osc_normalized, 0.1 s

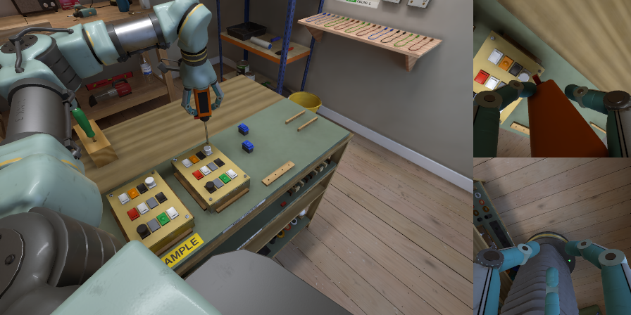R 445 -334 147, 0 0 -100, -89 -46 0, 38, tips 0 -27 146, 23 14 146, -23 13 147. L 495 460 216, 17 13 -98, 54 81 20, 41, tips 0 27 144, 27 -16 146, -25 -13 146. Base. Head 36 46. Camera 91 48 583, 56 41 -72, 58 -81 0

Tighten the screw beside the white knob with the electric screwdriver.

[0.000, 0.000, 0.000, 0.000, 0.000, 0.000, 0.47, 0.000, 0.000, 0.000, 0.000, 0.000, 0.000, 0.000, 0.000, 0.000, 0.000, 0.002, -0.006, 0.000, 0.000, 0.000, 0.64, 0.000, 0.000, 0.000, 0.000, 0.000, 0.000, 0.000, 0.000, 0.000, 0.000, 0.000, 0.000, 0.000, 0.000]
